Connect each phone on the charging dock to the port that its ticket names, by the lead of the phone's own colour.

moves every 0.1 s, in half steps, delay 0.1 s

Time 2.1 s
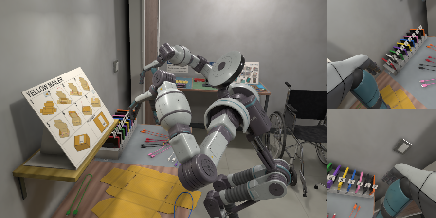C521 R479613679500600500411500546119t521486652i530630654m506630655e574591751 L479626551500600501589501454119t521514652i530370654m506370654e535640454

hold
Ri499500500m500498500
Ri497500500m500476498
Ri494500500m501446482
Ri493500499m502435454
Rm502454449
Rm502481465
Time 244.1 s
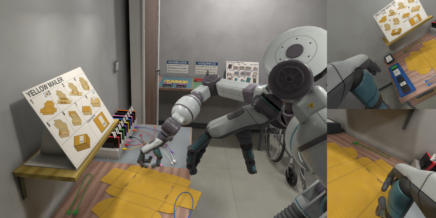C521 R485696542502598478400503503006t524539633i526577635m509554593e578605639 L539587384499600500600501493119t521514652i530370654m506370654e624606317

R457502416496508502500
R458504417495510503500e438518444
R460502415495510503500
R458502417495508503500
R457502416493508502500
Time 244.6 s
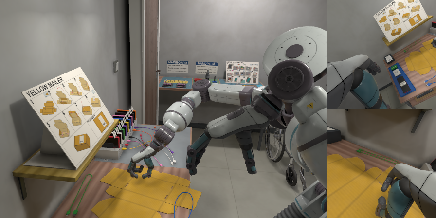C521 R474697520500596474401503511006t524539633i526577635m509554593e561610625 L539588384500600500600500493119t521514652i530370654m506370654e624606317

R456506420496508502500
R451506423496506502500e449514429
R444508428
R441508433499502502500
R439510435
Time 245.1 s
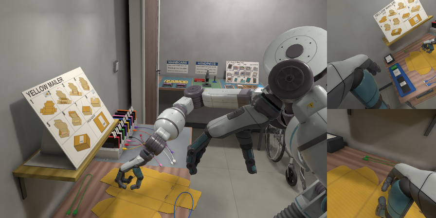C521 R461698499497595470401502516006t524539633i526577635m509554593e548614607 L539587384499600500600501493119t521514652i530370654m506370654e624606317

R440510438
R443508443
R451506452
R466504469
R482502484
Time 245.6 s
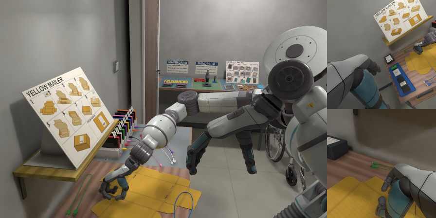C521 R447700483497595470401503517006t524539633i526577635m509554593e538617588 L539588384500600500600500493119t521514652i530370654m506370654e624606317

R494500495
R498500499
hold
hold
R506498499
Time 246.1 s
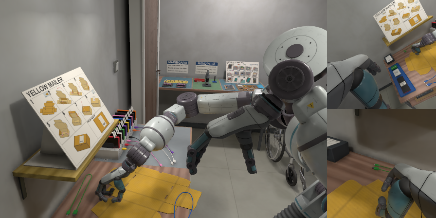C521 R444701481497595470401502517006t524539633i526577635m509554593e537618585 L539588384499600500600501493119t521514652i530370654m506370654e624606317

R514496498
R532488497
R546484496497500500500
R542484492493500502500
R525490494490500503500
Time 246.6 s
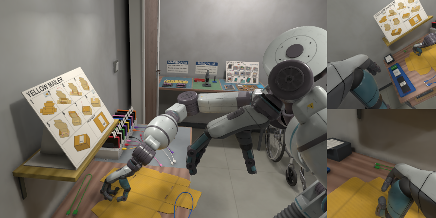C521 R451698480496595468401502517006t524539633i526577635m509554593e538617588 L539588384499600501600501492119t521514652i530370654m506370654e624606317

R491498495492500501500e502502504
R459506501493500499500e494500488
R435510505
R428510507
R425510508
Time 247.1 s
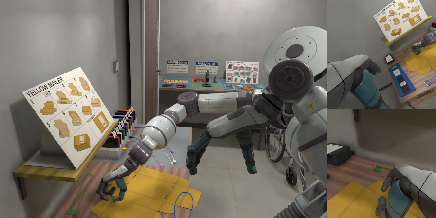C521 R444699480496593463401502517006t524539633i526577635m509554593e538618588 L539588384499600500600501493119t521514652i530370654m506370654e624606317

R426510511
R426510511
R424510509
R424512509
R427512509
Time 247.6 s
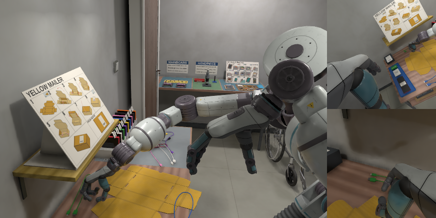C521 R424701482496593463401502517006t524539633i526577635m509554593e534620576 L539587384499600500600501493119t521514652i530370654m506370654e624606317

R431512507
R437510506
R454508507
R471506505500502503500
R488504503
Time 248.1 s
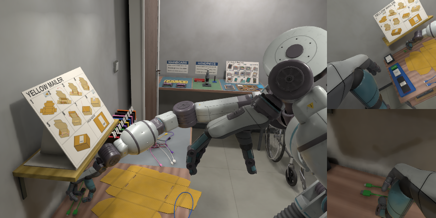C521 R409704484496593463401502517006t524539633i526577635m509554593e531623561 L539588384499600500600501493119t521514652i530370654m506370654e624606317

R496502499
hold
hold
hold
R501502496
R500502487
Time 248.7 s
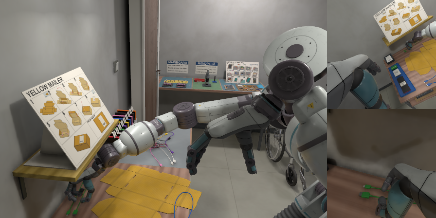C521 R408704484495593463402501518006t524539633i526577635m509554593e531624560 L539588384499600500600501493119t521514652i530370654m506370654e624606317

R500504477
R499506472500500503500
R498510470
R498512473
R498514483
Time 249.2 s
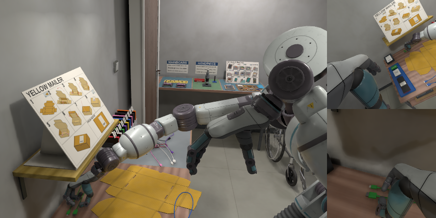C521 R408706477494593463402500517006t524539633i526577635m509554593e531625555 L539588384499600500600501493119t521514652i530370654m506370654e624606317

R499516492
R500514497
R500508500
R500506500
hold
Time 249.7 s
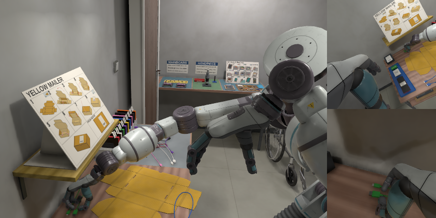C521 R408708476494593463402500518006t524539633i526577635m509554593e531627551 L539587384499600500600501493119t521514652i530370654m506370654e624606317

hold
Ri500500501
R500508500t500504501i500497501
R500512500t500505500i501495500
Ri501495500
Ri500495500
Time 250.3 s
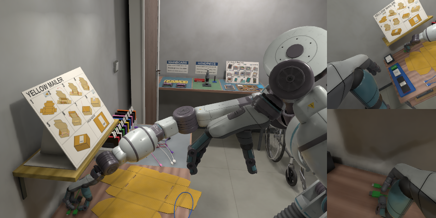C521 R408709476493593463402500518002t525542633i527575636m509554593e531627551 L539587384499600500600501493119t521514652i530370654m506370654e624606317

R499512502t499502501i500495500
Rt499498501i500499500
Rt501508496i502491495m500500498
Rt502518491i504482489m500499496
Rt503525486i505476484
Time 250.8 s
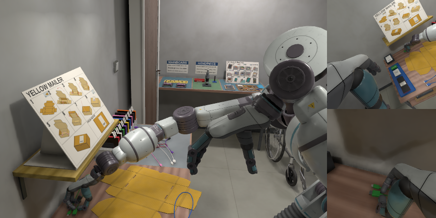C521 R407709476493593463402500518000t525543633i527571635m509554591e531627551 L539587384499600500600501493119t521514652i530370654m506370654e624606317

Rm500500496
Rm500500496
Rm500500496
Rm500500496
R500510500
